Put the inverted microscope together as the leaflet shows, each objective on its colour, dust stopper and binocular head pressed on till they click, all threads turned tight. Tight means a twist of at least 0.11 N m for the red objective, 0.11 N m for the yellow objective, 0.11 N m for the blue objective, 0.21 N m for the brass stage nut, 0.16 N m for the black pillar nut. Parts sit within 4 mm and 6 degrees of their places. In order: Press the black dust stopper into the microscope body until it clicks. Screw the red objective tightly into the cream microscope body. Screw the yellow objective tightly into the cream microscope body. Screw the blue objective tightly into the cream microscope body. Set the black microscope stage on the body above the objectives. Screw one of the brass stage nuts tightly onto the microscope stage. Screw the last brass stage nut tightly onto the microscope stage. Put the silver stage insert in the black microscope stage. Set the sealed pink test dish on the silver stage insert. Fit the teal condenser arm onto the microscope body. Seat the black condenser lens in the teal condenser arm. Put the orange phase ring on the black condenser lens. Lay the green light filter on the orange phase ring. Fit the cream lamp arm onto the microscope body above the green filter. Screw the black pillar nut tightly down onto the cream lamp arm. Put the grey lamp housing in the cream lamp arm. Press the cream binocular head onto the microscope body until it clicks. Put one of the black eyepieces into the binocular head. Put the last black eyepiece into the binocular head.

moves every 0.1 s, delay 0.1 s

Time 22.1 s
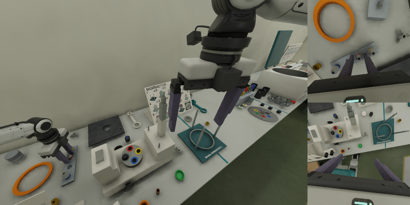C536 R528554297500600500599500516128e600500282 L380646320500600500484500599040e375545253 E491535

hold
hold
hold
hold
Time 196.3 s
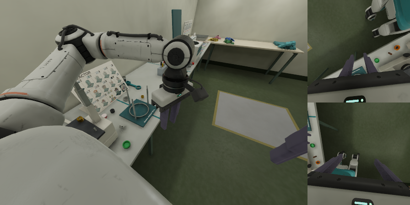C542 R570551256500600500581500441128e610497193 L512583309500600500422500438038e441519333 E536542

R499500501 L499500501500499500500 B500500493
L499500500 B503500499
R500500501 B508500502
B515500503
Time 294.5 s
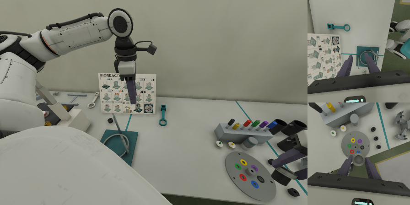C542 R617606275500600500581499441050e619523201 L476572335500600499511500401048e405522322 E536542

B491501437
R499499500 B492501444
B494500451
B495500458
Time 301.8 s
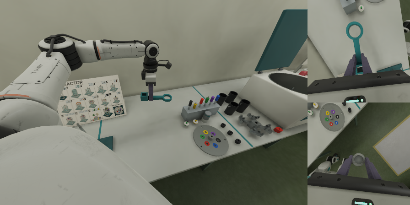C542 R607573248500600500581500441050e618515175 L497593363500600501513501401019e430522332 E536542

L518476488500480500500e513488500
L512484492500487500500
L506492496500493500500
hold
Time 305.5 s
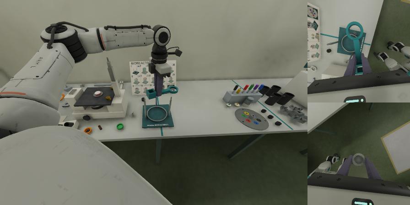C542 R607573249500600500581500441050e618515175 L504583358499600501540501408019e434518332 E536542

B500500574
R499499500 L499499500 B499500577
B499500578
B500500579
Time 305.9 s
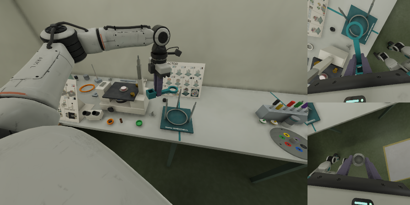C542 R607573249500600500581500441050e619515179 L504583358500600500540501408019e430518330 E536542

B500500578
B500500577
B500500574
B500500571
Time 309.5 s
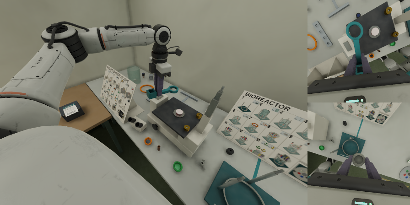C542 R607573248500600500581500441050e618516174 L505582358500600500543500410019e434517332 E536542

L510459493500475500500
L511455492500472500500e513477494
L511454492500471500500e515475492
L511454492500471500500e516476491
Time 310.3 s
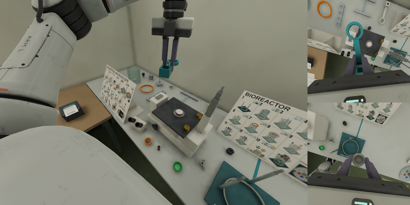C542 R607573248500600500581500441050e618516175 L514545351500600500595500469019e447499326 E536542

L528482481501472500500
L533490478500472500500e528487487
L537496475500471499500e530489487
L539500474500471499500e531493486
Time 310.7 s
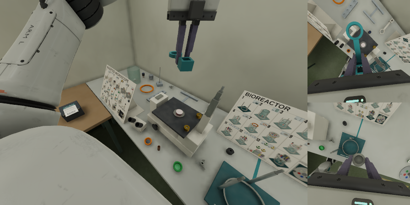C542 R607573248500600500581500441050e618516175 L527536343499600500599501513019e460493321 E536542

L539503474500472499500e532495486
L537506476500473500500e530498486
L532509478500476500500e526500488
L522515485500483499500e515503494
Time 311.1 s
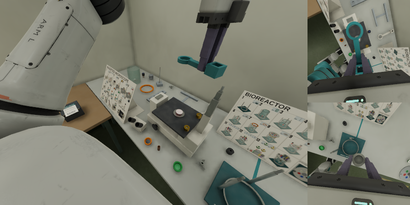C542 R607573249500600500581500441050e618516175 L544537332499600500584501554019e474491314 E536542

L511519493500491499500
L504521498
L500519500500499500500
L499511500
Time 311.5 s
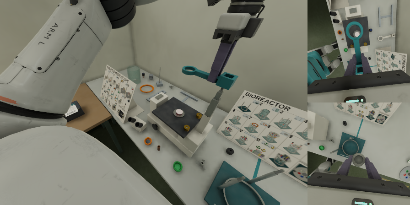C542 R607573248500600500581500441050e618516174 L550545327500600500574500568019e478493314 E536542

hold
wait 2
L500499500
hold
hold
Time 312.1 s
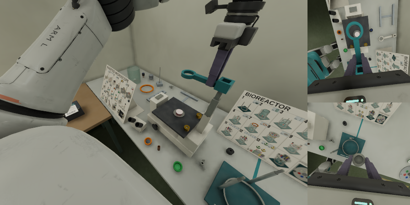C542 R607573248500600500581500441050e618516174 L550548327500600500573500568019e477494315 E536542

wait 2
L500501500
L500503500
L500504500
L500504499
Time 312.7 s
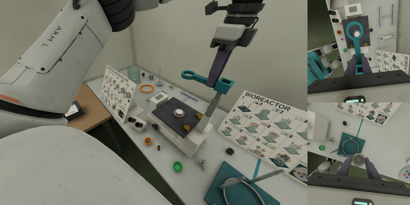C542 R607573249500600500581500441050e618516175 L550549327500600500574500568019e477494315 E536542

L500505499
L499505499
L499504500
L500504500
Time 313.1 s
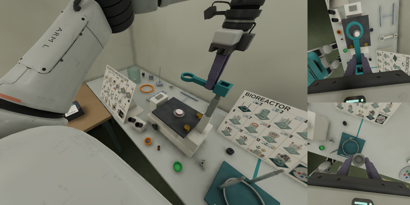C542 R607573248500600500581500441050e618516175 L550551327500600500574500568019e477495316 E536542

L500505500
L500505500
L500505500
L500505500
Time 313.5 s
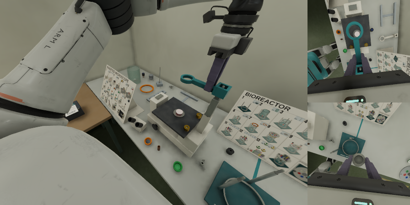C542 R607573248500600500581500441050e618516175 L550554327500600500574500568019e476496317 E536542

L500504500
L500504500
L499505500
L499505500
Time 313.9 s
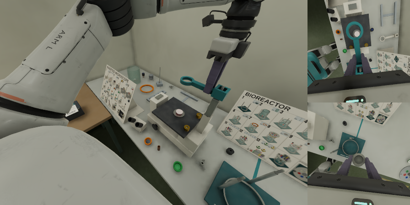C542 R607573248500600500581500441050e618516175 L550556327500600500574500568019e476496317 E536542

L500504500
L501504500
L500504500
L500504500
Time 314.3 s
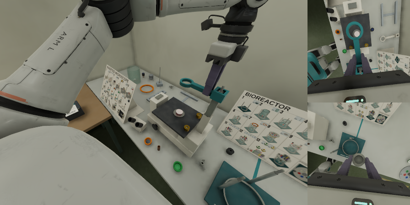C542 R607573248500600500581500441050e618516175 L550558327500600500574500568019e476497318 E536542

L500505500
L500505499
L499505499e499498500
L500504500
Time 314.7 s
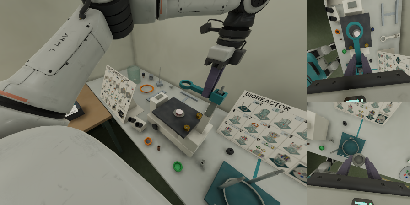C542 R607573248500600500581500441050e618516174 L550561327500600500573500568019e476498319 E536542

L500504500
L500505500
L500505500
L500505500
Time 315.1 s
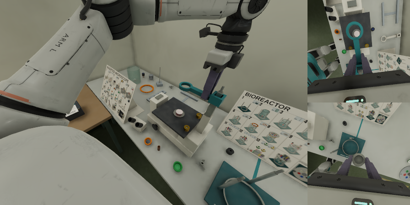C542 R607573248500600500581500441050e618516174 L550563327500600500574500568019e476498319 E536542

L500504500
L500504500
L500504500
L499505500
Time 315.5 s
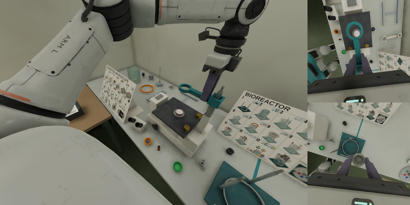C542 R607573248500600500581500441050e618516174 L550565327500600500574500568019e476499319 E536542

L499505499
L500504500
L500504500
L500505500
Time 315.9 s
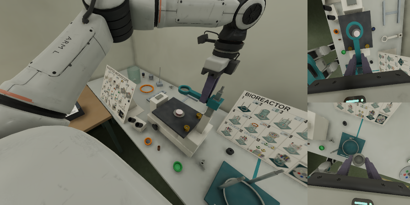C542 R607573248500600500581500441050e618516175 L550568327500600500573500568019e475500320 E536542

L500505499
L500504500
L500504500
L500505500
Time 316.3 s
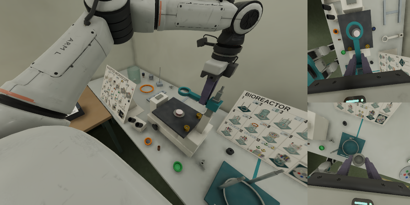C542 R607573248500600500581500441050e618516174 L550570327500600500574500568019e476501321 E536542

L500505500
L500504500
L500504500
L500505500
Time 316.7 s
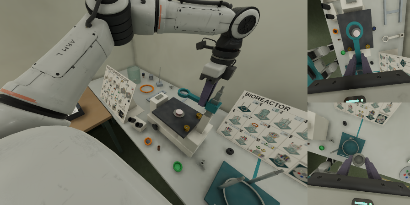C542 R607573248500600500581500441050e618516175 L550572327500600500574500568019e476502321 E536542

L500505500
L499504499
L499504499
L500505500
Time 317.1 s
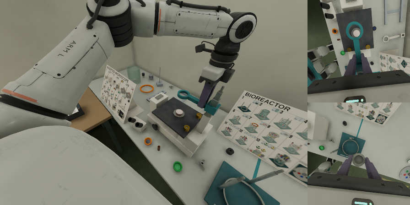C542 R607573248500600500581500441050e618516174 L550574327500600500573500568019e475503322 E536542

L500505500
L500504500
L500504500
L500505500e500499499
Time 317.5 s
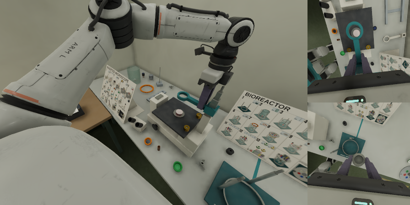C542 R607573248500600500581500441050e618516175 L550577327500600500574500568019e476504322 E536542

L500505500
L500504499
L500504499
L500505500
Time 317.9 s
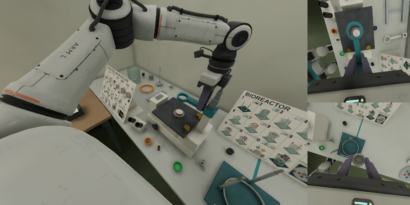C542 R607573248500600500581500441050e618516174 L550579327500600500573500568019e476504322 E536542

L500505500
L500505500
L500503500
hold
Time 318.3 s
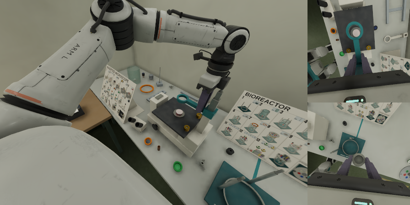C542 R607573249500600500581500441050e618516175 L550581327500600500574500568019e476505323 E536542

hold
L500500500500500500500
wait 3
L500500500500500500511
hold
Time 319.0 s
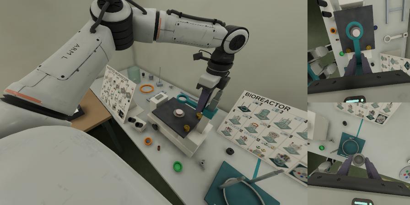C542 R607573248500600500581500441050e618516175 L550581327500600500574500568019e475505323 E536542

hold
hold
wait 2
R490498505501499499500 L500493500
R479497511503499499500 L499485500
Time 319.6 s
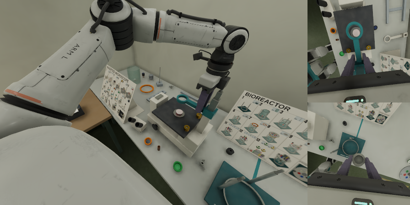C542 R606573249500600501581500441050e618515175 L550581327500600500574500568030e475505323 E536542

R468496517504498498500 L498481500
R460495521505497498500 L496481501
R456495524506497498500e496483524 L487488506
R455494525507497498500e494481527 L476496511
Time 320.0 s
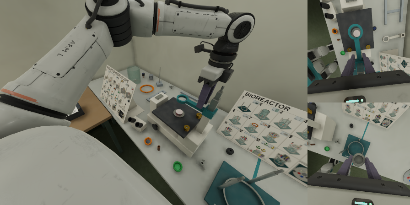C542 R594572256503600506583501444050e617512181 L549573327500600500574500568030e474502322 E536542

R454493525507497498500e492482531 L465499516
R454494525506497498500e489481534 L458500520
R456494527506497497500e485479537 L454501521500500501500
R458494530507497497500 L454500521
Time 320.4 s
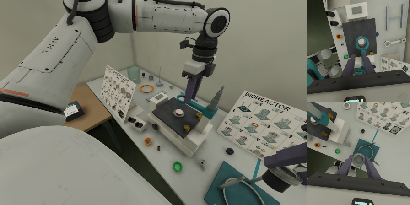C542 R573569267507598516585502448050e614503196 L535572334501600500573500568030e460501326 E536542

R461493533507497498500 L455500521e459502503
R464493536507497498500 L455500521e460503501
R468493540507496497500 L455499521e460505499
R471493543507496496500 L454500521
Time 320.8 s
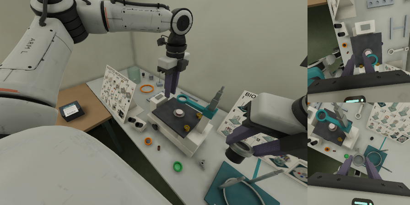C542 R556567281511596526587503452050e604495214 L515572344500600500574500568030e441503328 E536542

R476493546507497497500 L454500521
R480493549507497497500 L455500521
R485494550507497496500e473498528 L455500521
R488494551507497496500e473499525 L455500521
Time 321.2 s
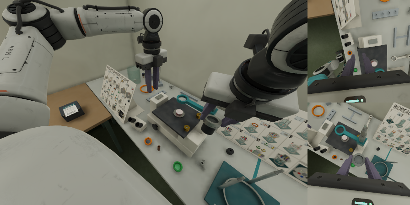C542 R544564302514592536590503456050e592493230 L494572353500600500574500568030e424508326 E536542

R489493552507497496500 L456500520
R490493552507497496500 L460500518e478508492
R490493552507497497500 L469500515
R491494549507498497500 L479499510501500501500
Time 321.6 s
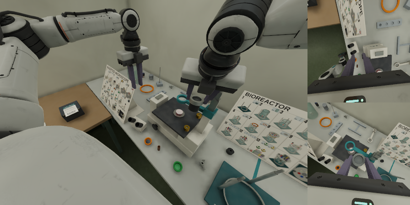C542 R539561325518587545592501461050e580494241 L475572362500600500574500568030e411513323 E536542

R493497542506498497500 L490500505
R495500533505498497500
R498507519
R500512508
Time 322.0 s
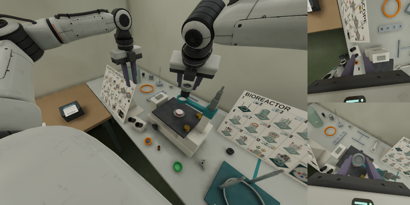C542 R534560344520582553593500464050e568500251 L469572365500600500574500568030e408514322 E536542

R501508503e499501501
hold
hold
R501500500
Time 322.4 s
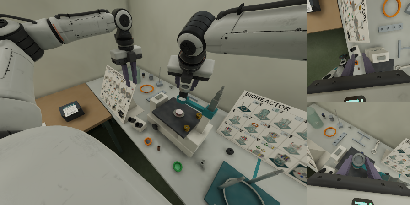C542 R534564346520582553593500464050e568501252 L469572365499600500574500568030e408514322 E536542

R501500500
hold
hold
hold
R500502500501500499500
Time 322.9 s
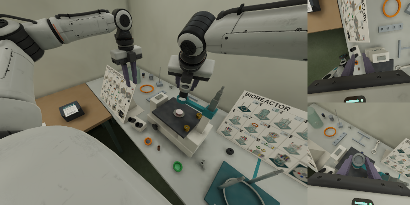C542 R534564346520582553593500464050e568501252 L469572365499600500574500568030e408514322 E536542

R501504500
R501504500
R501505500
R500505499
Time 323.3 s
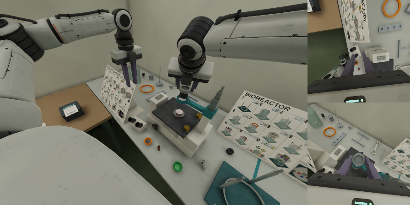C542 R535565346521582554593500464050e568501252 L469572365499600501574500568030e408514322 E536542

R500505499
R500504500
R500504500
R500505500
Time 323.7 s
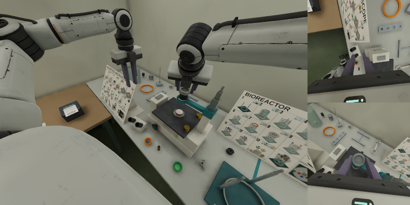C542 R535568346521582554593500464050e568502252 L469572365499600501574500568030e408514322 E536542

R500505500
R501506500
R500505500
R500504500
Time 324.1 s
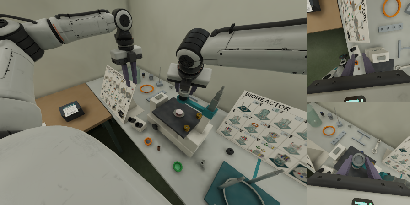C542 R535570345521582554593500464050e569503252 L469572365499600500574500568030e408514322 E536542

R500505500
R500505500
R500504500
R500504500
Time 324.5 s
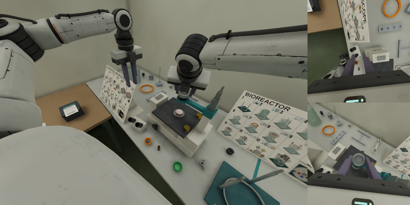C542 R535572346521582554593500464050e569504253 L469572365499600500574500568030e408514322 E536542

R500505500
R499505500
R499505500
R500505500
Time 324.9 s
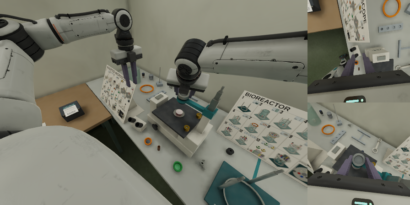C542 R534574346521582554593500464050e569505253 L469572365499600501574500568030e408514322 E536542

R500504500
R500504500
R500505500
hold
